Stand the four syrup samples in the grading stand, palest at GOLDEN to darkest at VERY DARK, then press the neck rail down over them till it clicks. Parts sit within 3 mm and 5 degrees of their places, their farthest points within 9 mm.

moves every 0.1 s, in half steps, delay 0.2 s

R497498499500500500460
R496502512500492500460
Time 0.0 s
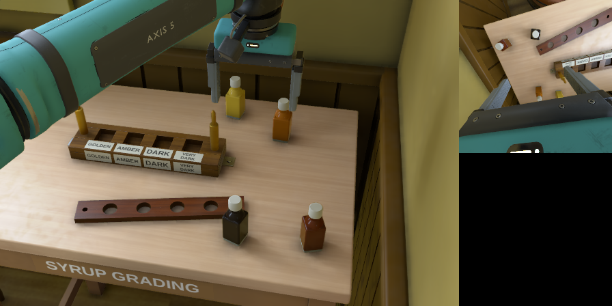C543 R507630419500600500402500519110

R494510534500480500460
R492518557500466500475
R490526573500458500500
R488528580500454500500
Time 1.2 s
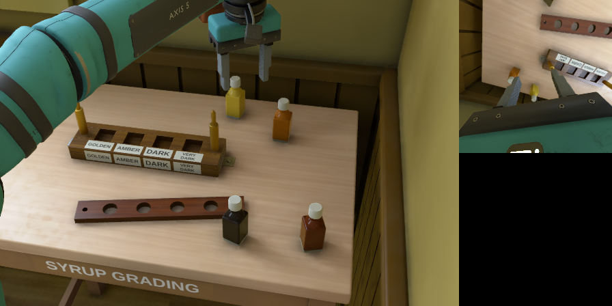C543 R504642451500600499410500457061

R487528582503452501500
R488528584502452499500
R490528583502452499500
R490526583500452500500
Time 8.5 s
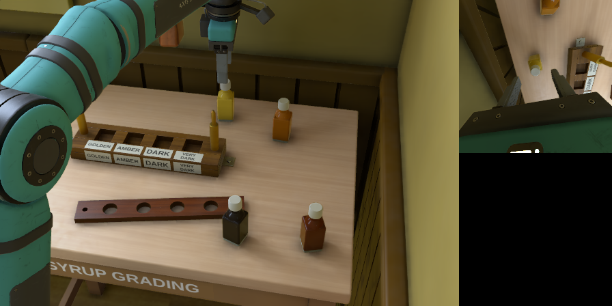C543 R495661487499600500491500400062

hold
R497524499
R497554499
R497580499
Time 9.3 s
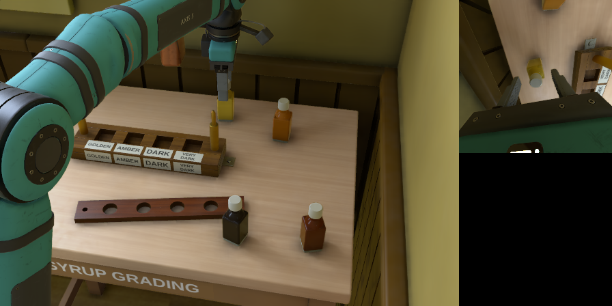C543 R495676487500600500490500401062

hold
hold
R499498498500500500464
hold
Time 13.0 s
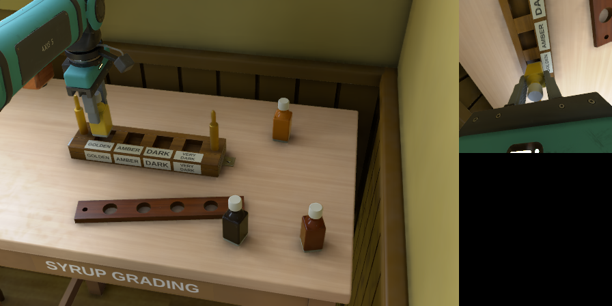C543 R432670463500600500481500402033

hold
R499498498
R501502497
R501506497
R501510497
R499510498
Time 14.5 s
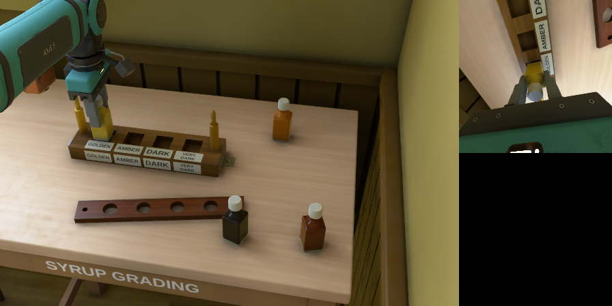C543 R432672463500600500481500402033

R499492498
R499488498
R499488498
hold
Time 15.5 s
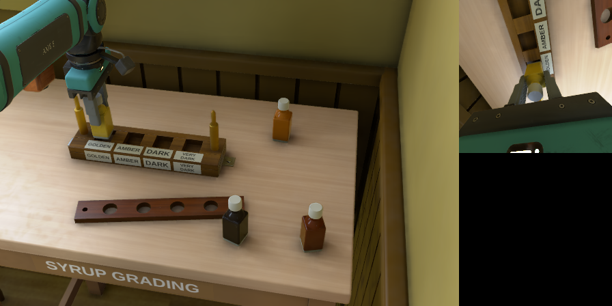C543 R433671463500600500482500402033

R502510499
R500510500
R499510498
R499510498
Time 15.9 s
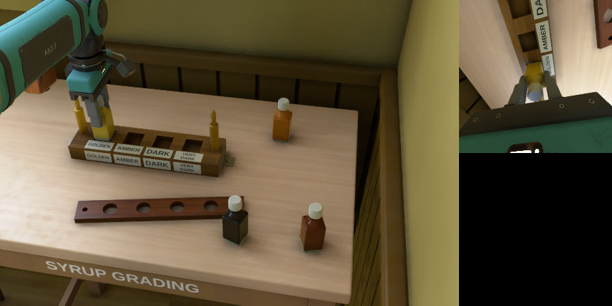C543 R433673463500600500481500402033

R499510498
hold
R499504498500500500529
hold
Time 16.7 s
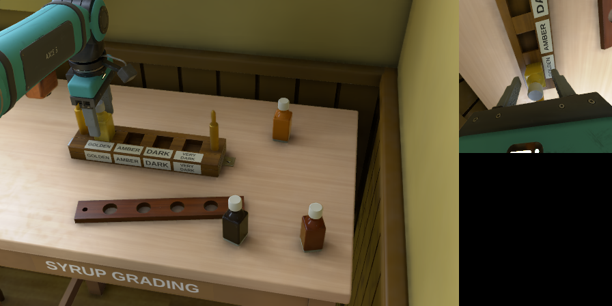C543 R433675463500600500481500402062

hold
R506476498
R514454499
R541438501500502500500
R568440504
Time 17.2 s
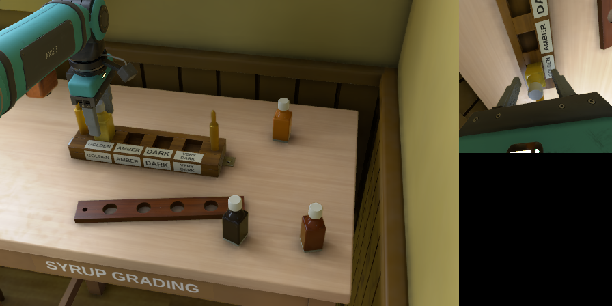C543 R434673463500600500482500402062

R598452505500504500500
R619464507
R631472507502504499500
R636476507501504497500
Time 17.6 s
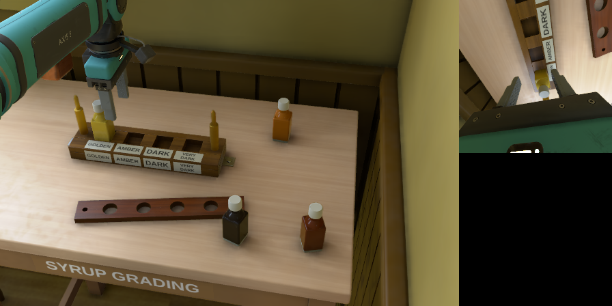C543 R447664464499600500480500402062

R636476507499504498500
R636476507499504498500
R636478507499504498500
R636476507
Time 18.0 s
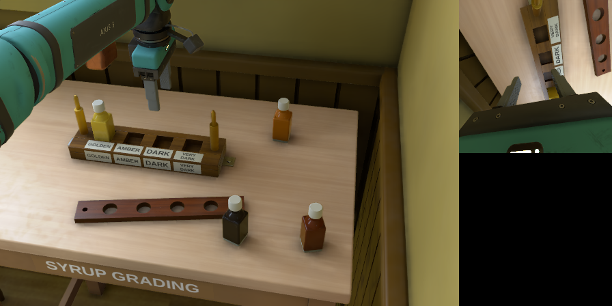C543 R466661466499600500478500402062

R636476507499504498500
R636476507
R636478507499504498500
R634478508501504497500
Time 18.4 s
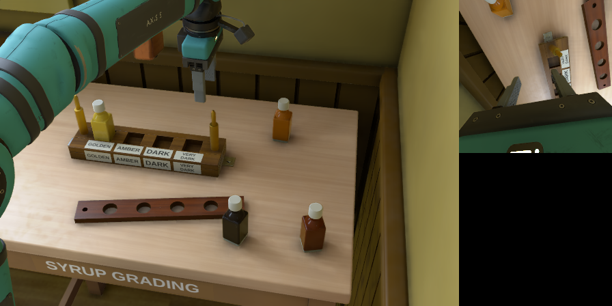C543 R491657467499600500476500403062

R631480507501504497500
R627488506500504500500
R607504505500504500500
R583524504
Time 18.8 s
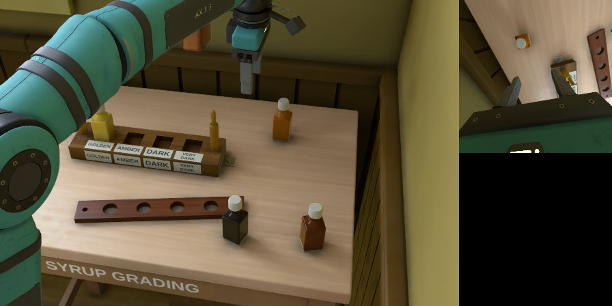C543 R511654469500600500474500403062

R550538502
R525540499
R508530499
hold
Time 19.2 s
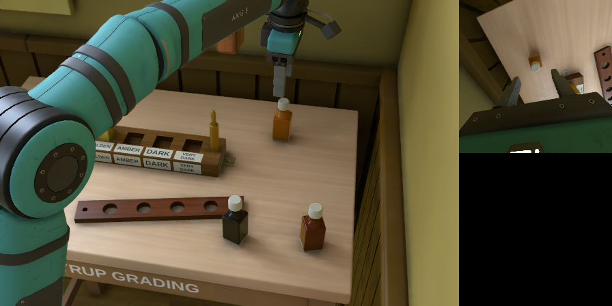C543 R525659470499600500473500404062

hold
hold
hold
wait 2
R496496500
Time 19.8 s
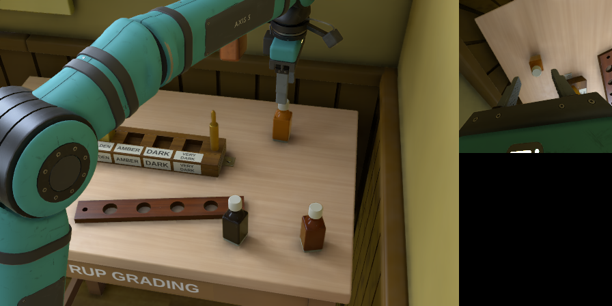C543 R525662470500600500473500404062

hold
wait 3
R494526496
R494554496
R494580496
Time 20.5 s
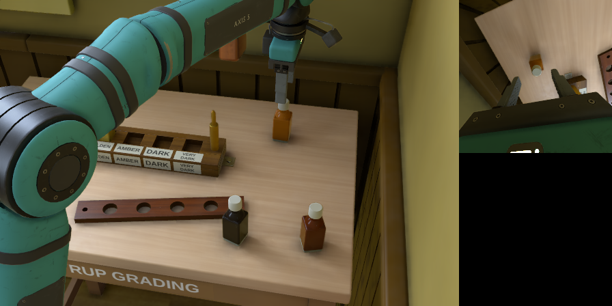C543 R525662470500600500473500404062

R495588498
R497576497
R497558497
R497532497
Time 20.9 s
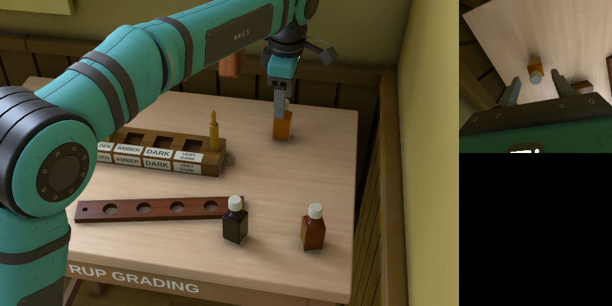C543 R524674470500600500473500404062

hold
R497502499
R497498499499500498463
hold
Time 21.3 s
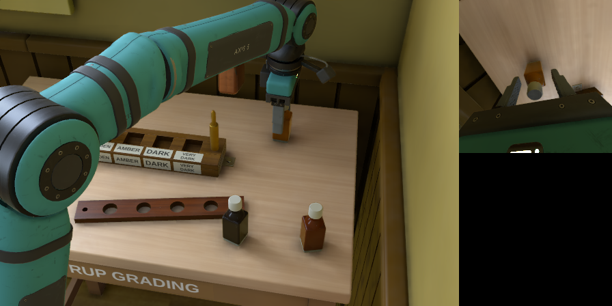C543 R524680469500600500473500404062

hold
hold
R499496498
hold
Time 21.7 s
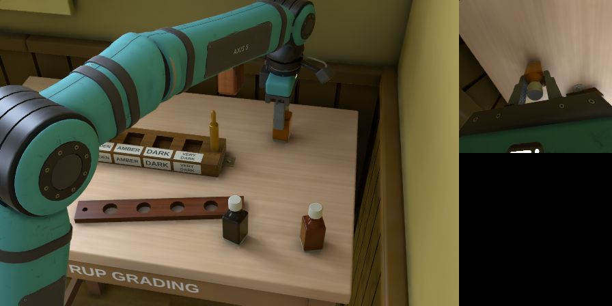C543 R524681469500600500473500404033

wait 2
R497468499
R493440498
R481414496
R466408494500498500500
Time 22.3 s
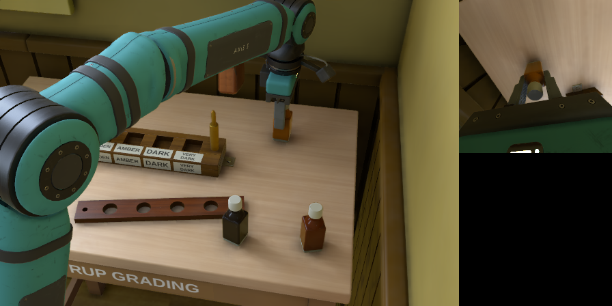C543 R524677469500600500473500404033

R441418491
R417436490500496500500
R390456487
R372476486500496500500
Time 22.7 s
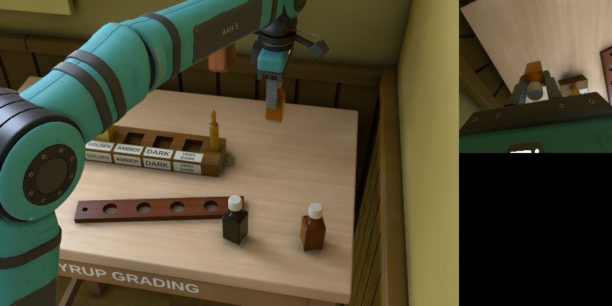C543 R518665469500600500474500404033

R362492483501496502500
R360502482501496502500
R360508482501496502500
R358510482500496500500
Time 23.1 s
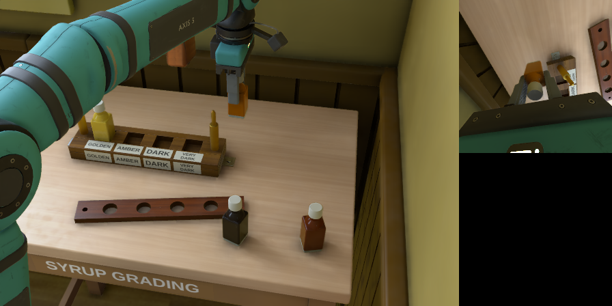C543 R495662466500600500476500403033

R358512482500496500500
R358512482501494502500
R360510482
R364510482501496502500
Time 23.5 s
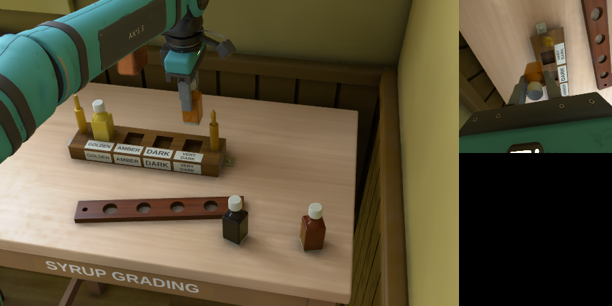C543 R472664464501600500478500402033

R380512484
R401514487500496500500
R434518491
R461520494
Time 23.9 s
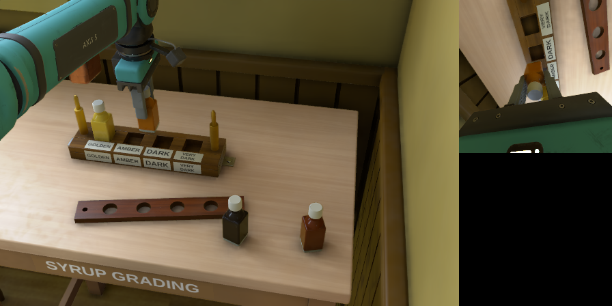C543 R454666461501600500480500402033

hold
R495506498
hold
hold
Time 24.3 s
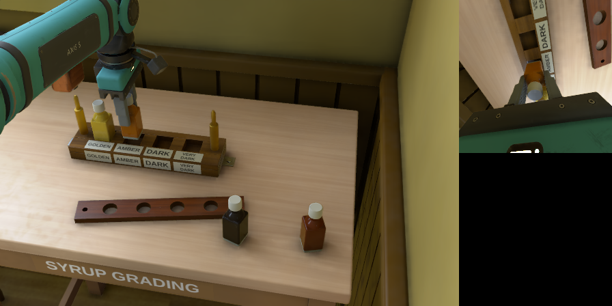C543 R447670460500600500481500402033

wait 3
R501498497
hold
hold
R501498497
R499502498
R499506498
R499510498
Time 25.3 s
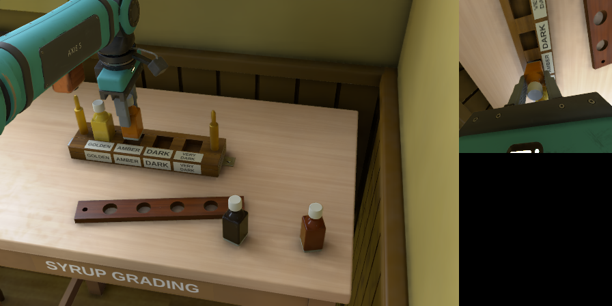C543 R448670460500600500481500402033

R499510498
R499510498
R499510498
R499510498
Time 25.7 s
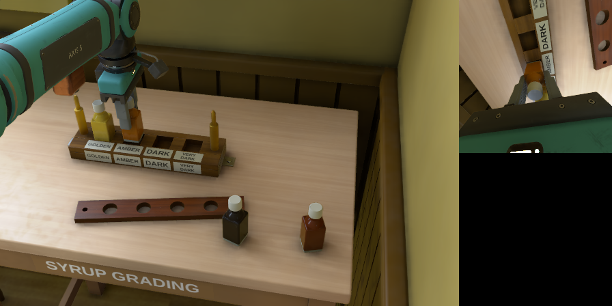C543 R448672460500600500481500402033

R499510498
R500510500
R499508498
R499506498
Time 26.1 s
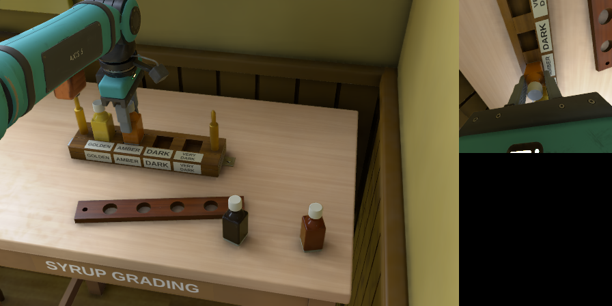C543 R448674460500600500481500402033

R499502498500500500529
hold
hold
hold
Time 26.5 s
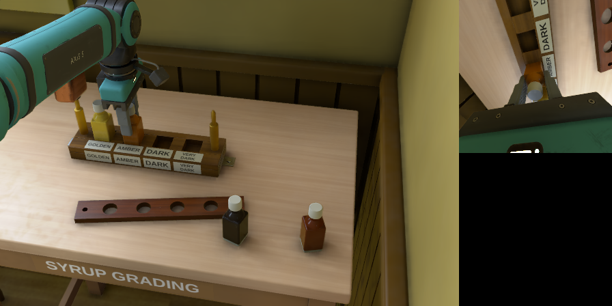C543 R448676460500600500481500402046

hold
hold
R501472497
R504446494
R516422485
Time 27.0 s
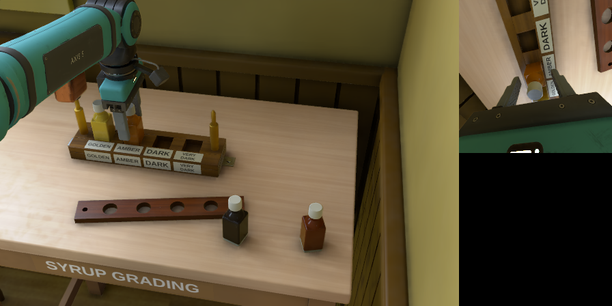C543 R448675461500600500481500402062

R533416474500498500500
R556426457500494500500
R578440442500492500500
R595462429500490500500
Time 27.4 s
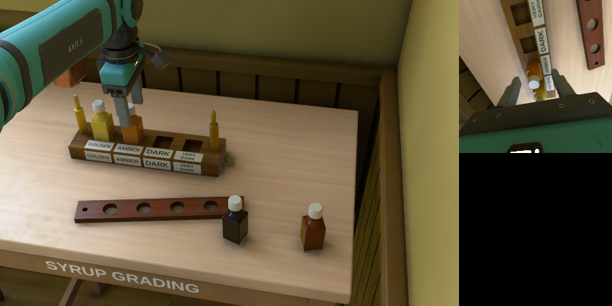C543 R452663457500600500482500402062

R606476420500490500500
R611488416500490500500
R612496413499488498500
R614498413499488498500
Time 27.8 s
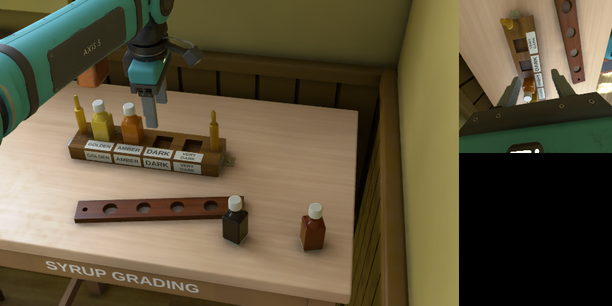C543 R468658445499600500488500401062

R614500413499488498500
R615500414499490498500
R613500415499490498500
R612500413499490498500
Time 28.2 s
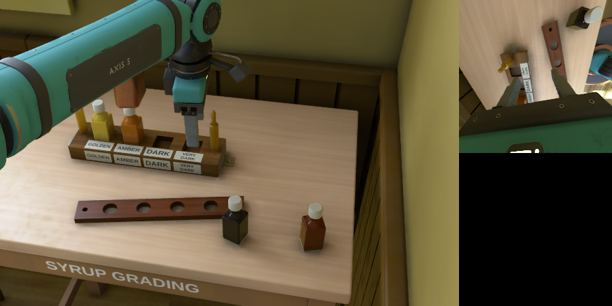C543 R487658432499600501495501400062

R612500413499488498500
R614500413499488498500
R615500414499488498500
R615500414497490499500
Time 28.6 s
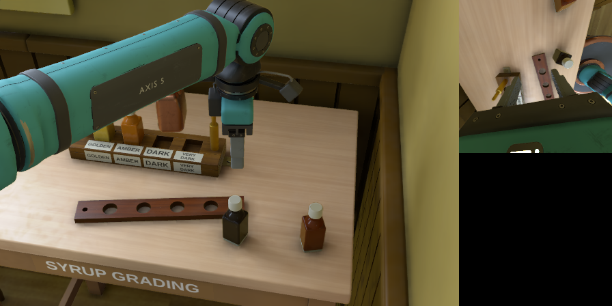C543 R503658420499600501500501400062

R613500415497490499500
R604500421497490499500
R591504430499492498500
R566514449499494498500
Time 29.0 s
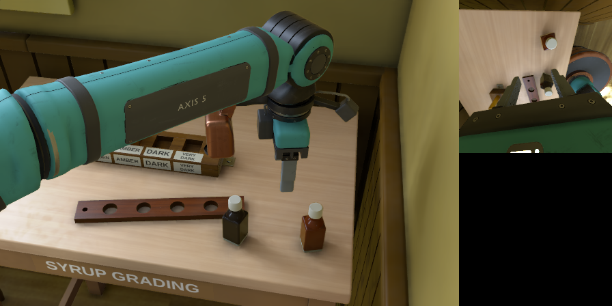C543 R524658405499600501507501400062

R541522467
R521520481
hold
hold
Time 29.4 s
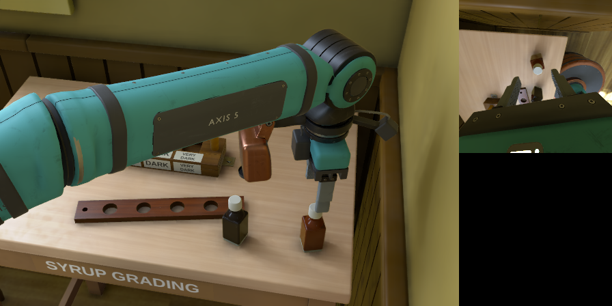C543 R533661398499600501510501401062

hold
R497498499
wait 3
R496498500
hold
hold
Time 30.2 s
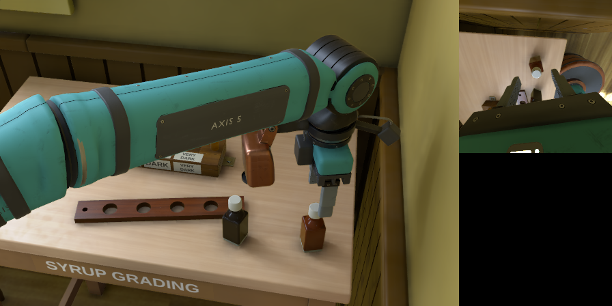C543 R533662398500600500510500400062

hold
hold
R495524498500498500500
R490552497
R490580495
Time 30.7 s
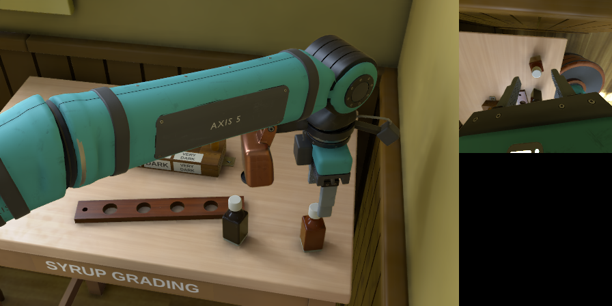C543 R533662398500600500510500401062

R492588497
R494576496
R497558497
R497534499
